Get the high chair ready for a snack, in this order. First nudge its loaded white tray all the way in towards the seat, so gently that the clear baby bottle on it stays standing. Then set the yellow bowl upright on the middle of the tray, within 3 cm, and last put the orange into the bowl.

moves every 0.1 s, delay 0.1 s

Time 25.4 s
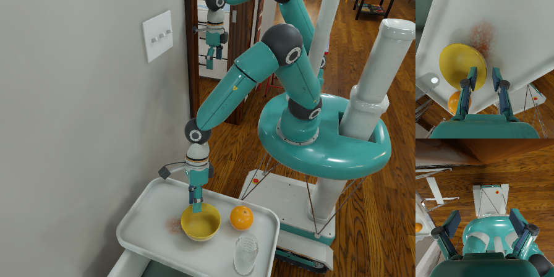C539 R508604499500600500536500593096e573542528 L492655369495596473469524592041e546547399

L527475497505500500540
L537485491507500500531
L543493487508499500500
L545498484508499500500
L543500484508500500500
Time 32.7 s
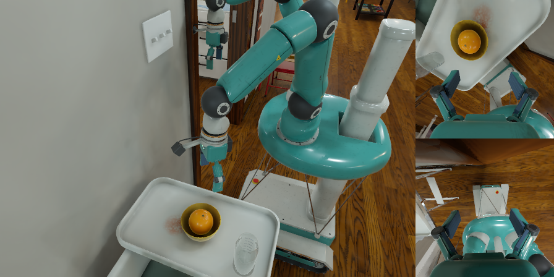C539 R508604499500600500536500593096e573542528 L503632371495600494468504595096e562539403

hold
hold
hold
hold
hold
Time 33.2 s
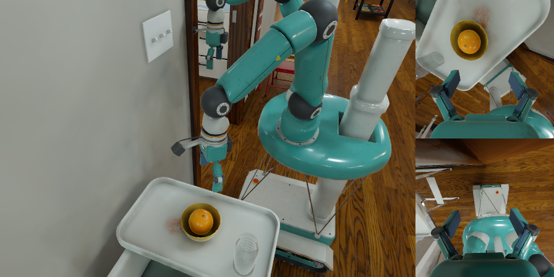C539 R508604499500600500536500593096e574542528 L503632371495600494468504595096e562539403

hold
hold
hold
hold
hold
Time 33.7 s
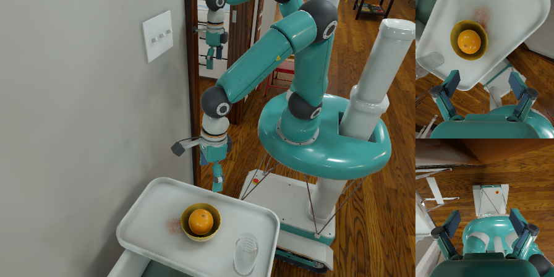C539 R508604499500600500536500593096e574542528 L503632371495600494468504595096e562539403

done
